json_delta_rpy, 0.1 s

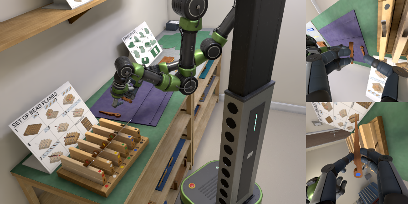R 312 485 213, -12 85 -51, 1 -51 -86, 10, tips 0 -14 145, 12 14 147, -12 14 147. L 230 521 248, 40 -38 -83, -7 89 -44, 26, tips 0 22 130, 12 -21 131, -12 -21 131. Base. Camera -782 1037 972, 69 -47 -55, -60 -80 -8

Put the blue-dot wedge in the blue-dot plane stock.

{"right": {"position": {"x": -0.7, "y": 2.2, "z": 0.3}, "grip": 0.00}, "left": {"position": {"x": 3.1, "y": -2.0, "z": -5.9}, "grip": 0.20}}
